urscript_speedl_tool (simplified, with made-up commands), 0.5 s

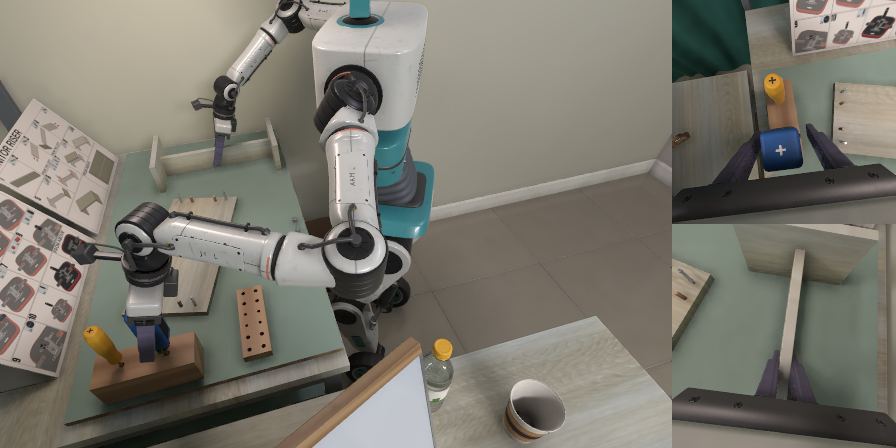R -442 735 1110, -33 94 -9, -27 0 96, 16. L -365 614 364, -31 95 -9, -25 1 97, 80. Base. Camera 1534, -3 69 72, 100 4 0

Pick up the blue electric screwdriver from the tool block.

right: speedl(in_tool([0.000, 0.000, 0.000, 0.00, 0.00, 0.00]), a=5)
right: rq_move(255)
left: speedl(in_tool([-0.002, 0.000, 0.009, 0.00, 0.00, 0.00]), a=5)
left: rq_move(251)
set_base([0.000, 0.000, 0.000])
